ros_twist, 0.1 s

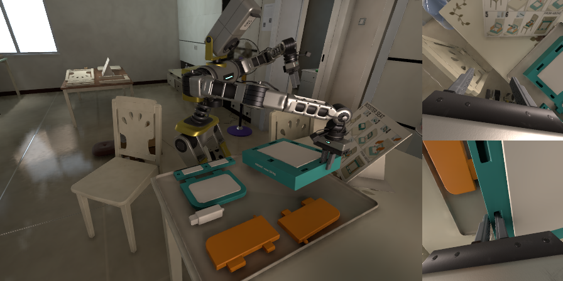R 622 -163 877, 3 0 -100, -87 49 -3, 12. L 392 273 1079, 38 0 -93, 0 -100 0, 80. Base. Camera 581 -991 1335, -44 77 -46, 87 50 2

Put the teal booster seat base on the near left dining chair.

right_twist: {linear: {x: 0.004, y: 0.000, z: 0.171}, angular: {x: 0.00, y: 0.00, z: 0.00}}
right_gripper: {position: 0.000}
left_twist: {linear: {x: 0.000, y: 0.000, z: 0.000}, angular: {x: 0.00, y: 0.00, z: 0.00}}
left_gripper: {position: 0.080}
cmd_vel: {linear: {x: 0.000, y: 0.000}, angular: {z: 0.00}}
